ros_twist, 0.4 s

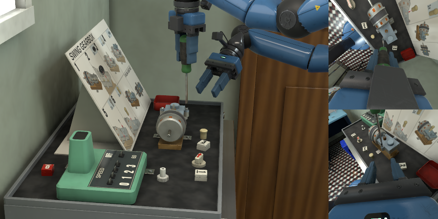R 573 -160 100, 38 74 -55, 89 -45 0, 42. L 625 -73 214, -3 2 -100, 77 -63 -4, 30. Base. Camera 428 1333 596, 17 -92 -35, -98 -18 2

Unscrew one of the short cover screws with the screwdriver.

right_twist: {linear: {x: 0.000, y: 0.000, z: 0.000}, angular: {x: 0.00, y: 0.00, z: 0.00}}
right_gripper: {position: 0.042}
left_twist: {linear: {x: 0.002, y: 0.000, z: 0.005}, angular: {x: 0.07, y: -0.04, z: 1.75}}
left_gripper: {position: 0.000}
cmd_vel: {linear: {x: 0.000, y: 0.000}, angular: {z: 0.000}}
